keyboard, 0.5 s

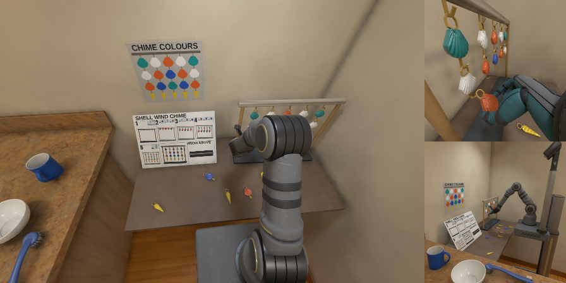R 199 619 562, -3 68 73, 100 0 4, 22, tips 13 16 104, 12 64 105, 6 36 58. Base. Head -7 49. Camera 820, 0 75 66, 100 0 0

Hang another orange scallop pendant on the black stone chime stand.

> a1 f12 w12 i1 x15
